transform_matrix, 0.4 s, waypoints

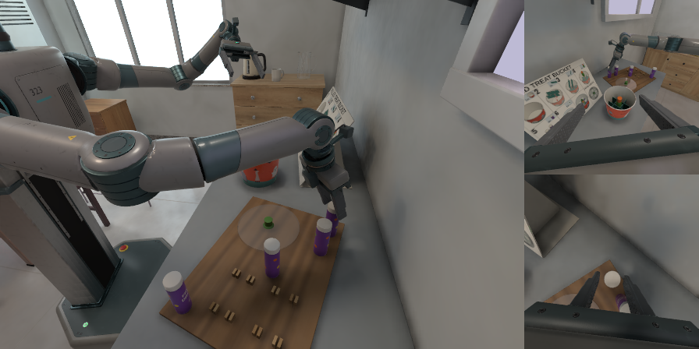R 891 -275 113, 34 11 -93, 30 -95 0, 55. L 691 270 353, 27 -81 -52, -89 -41 18, 128. Base. Camera 676 -727 544, 5 82 -57, 100 -8 -3
right matrix: 0.890 0.300 0.345 0.891 0.280 -0.954 0.106 -0.275 0.361 0.002 -0.933 0.113; gripper: 0.055
left matrix: 0.360 -0.895 0.266 0.691 -0.419 -0.409 -0.811 0.270 0.834 0.180 -0.522 0.353; gripper: 0.128
base: 0.000 0.000 0.000

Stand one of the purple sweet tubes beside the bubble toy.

right matrix: 0.890 0.299 0.344 0.892 0.280 -0.954 0.106 -0.275 0.360 0.002 -0.933 0.112; gripper: 0.000
left matrix: 0.360 -0.895 0.266 0.691 -0.420 -0.409 -0.810 0.270 0.833 0.180 -0.523 0.353
